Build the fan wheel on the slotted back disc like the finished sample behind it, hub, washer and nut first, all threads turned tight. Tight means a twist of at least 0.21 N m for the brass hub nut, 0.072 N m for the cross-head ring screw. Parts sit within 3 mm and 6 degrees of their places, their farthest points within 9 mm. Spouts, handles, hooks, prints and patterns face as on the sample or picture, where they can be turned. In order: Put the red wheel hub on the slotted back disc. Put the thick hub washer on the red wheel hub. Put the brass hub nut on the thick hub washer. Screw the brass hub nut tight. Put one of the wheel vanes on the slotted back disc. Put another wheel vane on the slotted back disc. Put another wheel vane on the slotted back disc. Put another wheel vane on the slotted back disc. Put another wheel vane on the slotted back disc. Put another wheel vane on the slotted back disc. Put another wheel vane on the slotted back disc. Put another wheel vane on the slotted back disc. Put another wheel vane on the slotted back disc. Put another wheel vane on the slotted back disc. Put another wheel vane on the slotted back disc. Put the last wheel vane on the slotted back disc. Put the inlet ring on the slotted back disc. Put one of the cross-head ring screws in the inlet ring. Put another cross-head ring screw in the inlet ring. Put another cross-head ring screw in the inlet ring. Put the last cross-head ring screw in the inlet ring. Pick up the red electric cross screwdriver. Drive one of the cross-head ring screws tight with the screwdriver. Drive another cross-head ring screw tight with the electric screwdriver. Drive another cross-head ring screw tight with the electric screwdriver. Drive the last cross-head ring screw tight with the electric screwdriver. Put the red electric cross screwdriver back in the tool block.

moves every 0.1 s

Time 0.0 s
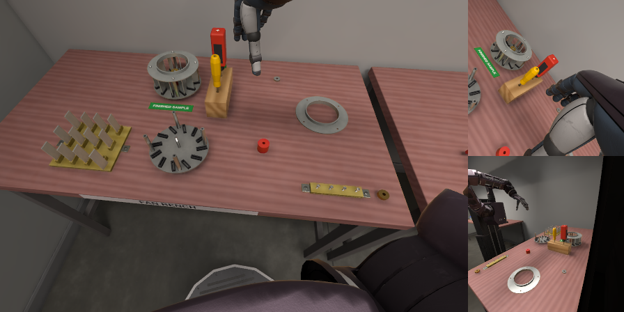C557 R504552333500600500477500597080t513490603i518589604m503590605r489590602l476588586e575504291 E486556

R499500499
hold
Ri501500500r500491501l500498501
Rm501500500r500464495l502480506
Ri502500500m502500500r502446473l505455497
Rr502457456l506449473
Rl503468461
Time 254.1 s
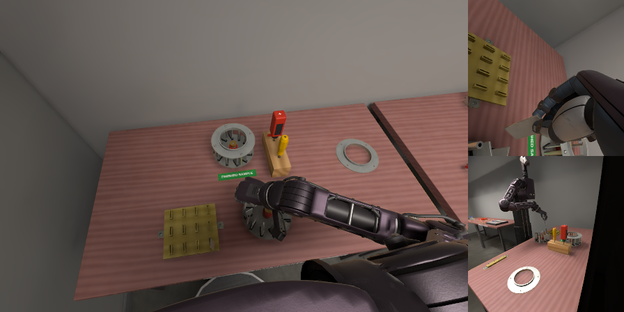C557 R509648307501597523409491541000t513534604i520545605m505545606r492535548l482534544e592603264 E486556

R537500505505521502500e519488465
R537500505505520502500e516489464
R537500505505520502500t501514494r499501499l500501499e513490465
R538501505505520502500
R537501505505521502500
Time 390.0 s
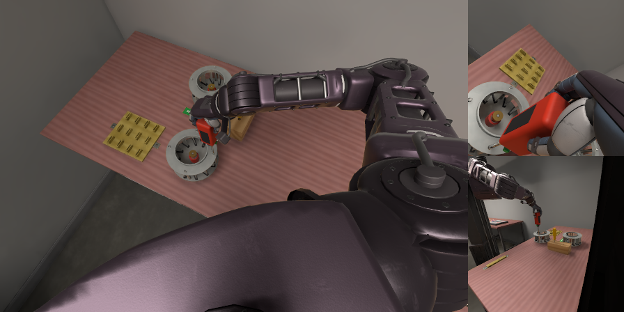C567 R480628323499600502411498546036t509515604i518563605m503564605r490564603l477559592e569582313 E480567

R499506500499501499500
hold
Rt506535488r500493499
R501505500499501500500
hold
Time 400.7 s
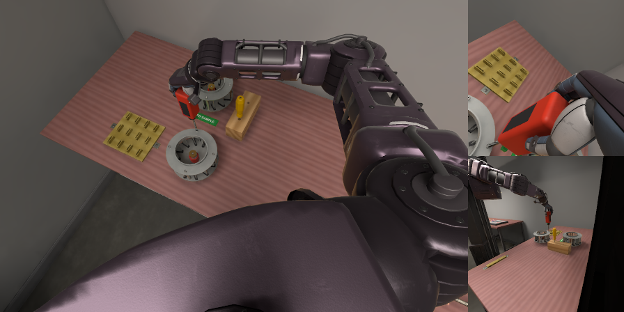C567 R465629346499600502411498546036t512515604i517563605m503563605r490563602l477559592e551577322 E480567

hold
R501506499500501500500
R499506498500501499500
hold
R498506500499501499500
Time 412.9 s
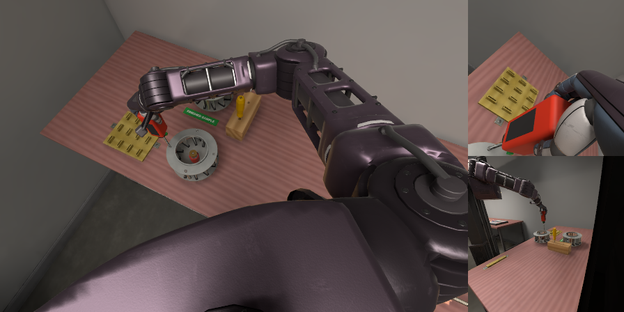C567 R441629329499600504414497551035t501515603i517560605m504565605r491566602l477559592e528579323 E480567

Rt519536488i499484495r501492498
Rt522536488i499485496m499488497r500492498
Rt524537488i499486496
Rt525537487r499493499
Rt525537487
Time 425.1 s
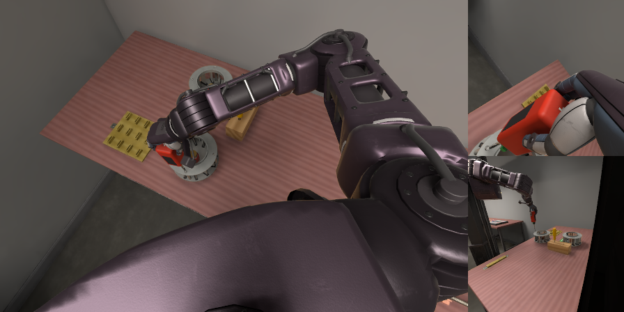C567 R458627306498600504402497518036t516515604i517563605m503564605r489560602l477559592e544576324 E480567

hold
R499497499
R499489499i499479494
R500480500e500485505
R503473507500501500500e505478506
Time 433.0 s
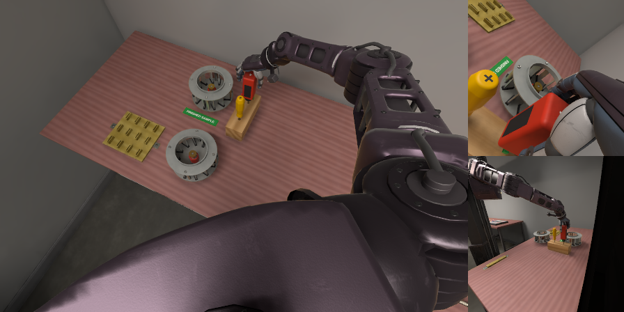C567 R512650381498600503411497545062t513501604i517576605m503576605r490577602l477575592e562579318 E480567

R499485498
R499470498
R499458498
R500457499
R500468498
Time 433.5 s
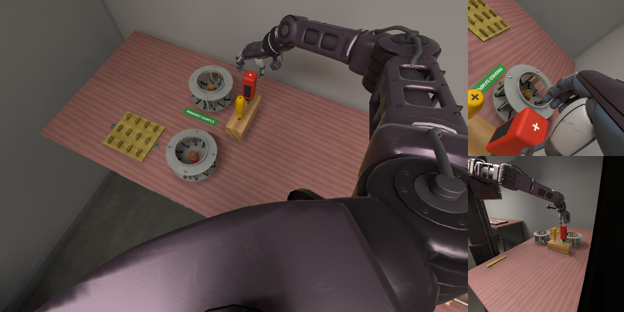C567 R512637381498600504411497545060t512503604i518576605m503576605r490576602l478574592e568571318 E480567

R499482498
hold
hold
hold
hold
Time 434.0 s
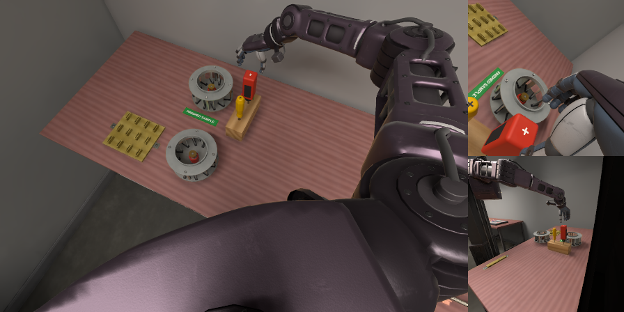C567 R512632381498600503411497545060t512503604i518576605m503576605r490576602l478574592e569569318 E480567

hold
hold
hold
hold
hold
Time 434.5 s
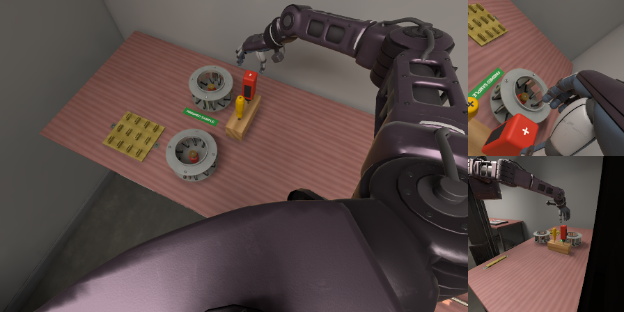C567 R512632381498600503411497545060t512503604i518576605m503576605r490576602l478574592e569569318 E480567

done
